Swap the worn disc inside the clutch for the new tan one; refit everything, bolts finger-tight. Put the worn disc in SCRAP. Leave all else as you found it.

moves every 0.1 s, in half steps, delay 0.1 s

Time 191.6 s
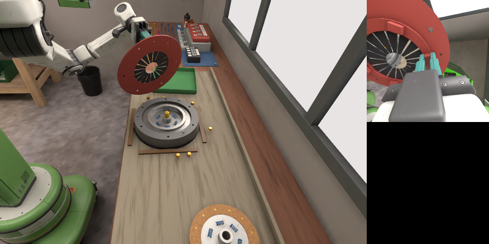C542 R474580446557525422515403480015e378611464

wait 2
R500496500
R500496497
R502496490497502500500
R503494479497506500500
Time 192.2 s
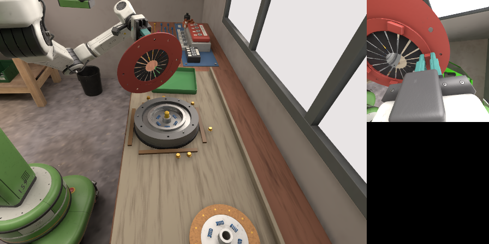C542 R474579446557525422515403480015e378611464

R509494458499514498500
R515496437500520500500
R520496418500528500500e545496510
R522496405499532498500e556494510
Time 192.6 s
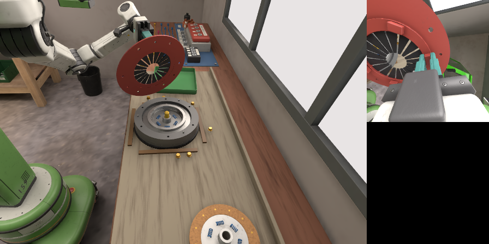C542 R477579433545525414512403478015e385611465

R521496404499536498500e566492510
R519496408498538501500e573490509
R519494414500538500500e579486507
R519494414500538500500e583484503
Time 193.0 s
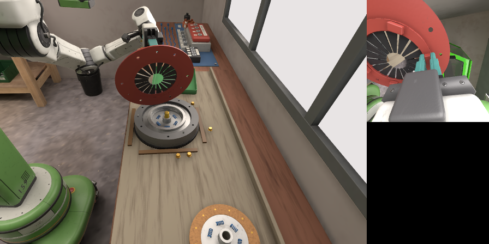C542 R481579416523524406506403477015e400609466

R519496408499538498500e590484498
R521496404498538501500e594484491
R523496403498538501500e599480484
R523494403500538500500e604476478
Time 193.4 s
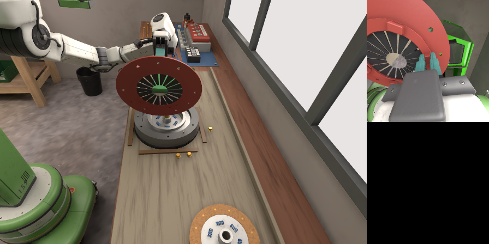C542 R486579396496524403499403476015e420606465

R524496404499538498500e605476469
R522496405500538500500e606474461
R522496405498538501500e605472451
R522496408498536501500
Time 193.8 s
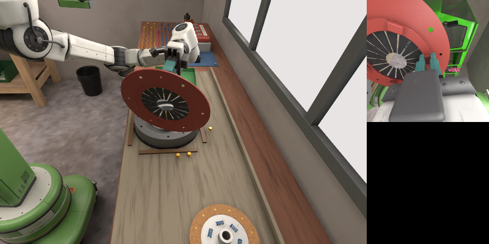C542 R491580376468524408492403477015e442600457

R519504424500530500500
R515514443500524500500
R508532469498514501500
R504548486e500518484
